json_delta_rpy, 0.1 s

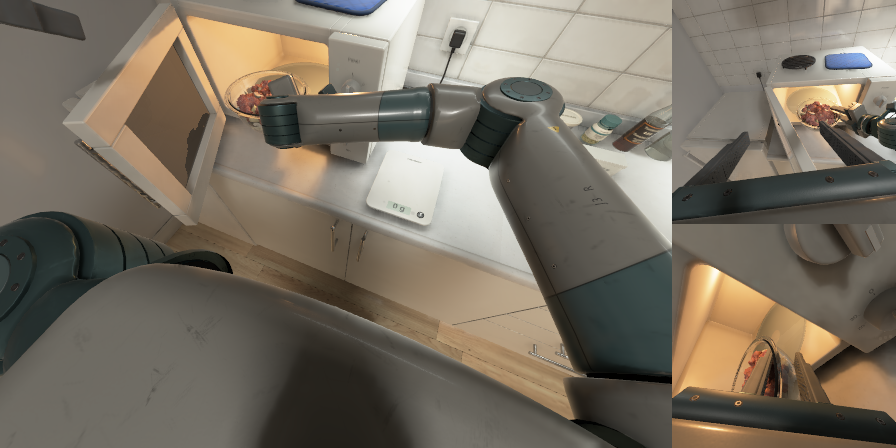R 596 330 128, 81 35 -46, -28 -47 -84, 39. L 284 516 377, 83 17 -53, 20 -98 -1, 128. Camera 115 31 492, 45 19 -87, 39 -92 0

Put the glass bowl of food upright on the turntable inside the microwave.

{"right": {"position": {"x": 12.3, "y": 4.1, "z": -0.4}, "rotation": {"roll": 0.1, "pitch": 0.1, "yaw": -1.2}, "grip": 0.28}}
